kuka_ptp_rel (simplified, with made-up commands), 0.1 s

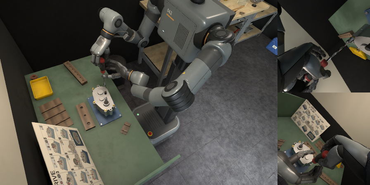R joints 9 6 1 131 -164 102 172, 473 -115 1155, 1 0 -100, 95 32 1, 23, tips 17 26 123, 25 65 124, 6 66 124, -14 43 56. L joints 75 36 -119 103 -65 -52 51, 468 -112 1084, 94 -35 -1, 35 93 14, 52, tips 17 -12 123, 27 -81 125, 6 -81 124, -16 -81 121. Torso joints 843. Base. Camera 682 495 1807, -36 -45 -82, -86 50 10

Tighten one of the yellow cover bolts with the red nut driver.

R: GRIP(8.2)
L: GRIP(52.4)
